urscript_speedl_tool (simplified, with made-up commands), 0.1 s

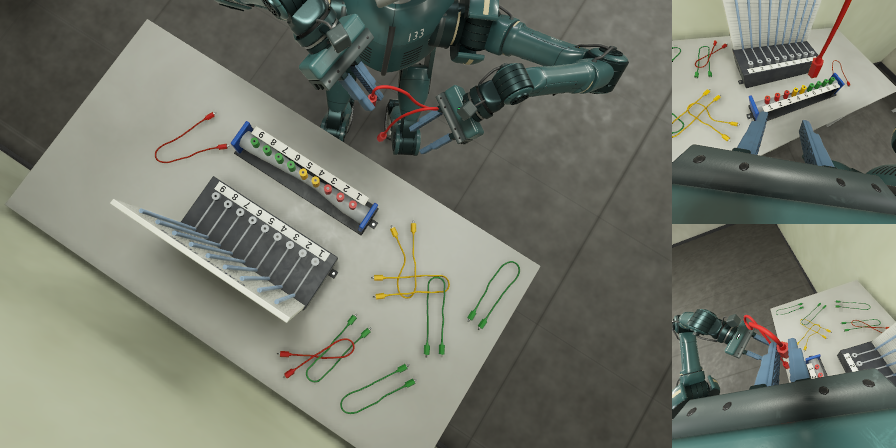R 57 659 299, 61 62 -49, -63 1 -77, 13. L 185 880 307, -73 62 -30, -38 0 92, 45. Base. Camera 1187, 0 99 13, 100 0 0

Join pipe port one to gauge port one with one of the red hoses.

right: speedl(in_tool([-0.030, -0.028, 0.054, -0.32, 0.00, 0.24]), a=5)
right: rq_move(254)
left: speedl(in_tool([0.000, 0.000, 0.000, 0.00, 0.00, 0.00]), a=5)
left: rq_move(150)
set_base([0.000, 0.000, 0.00])
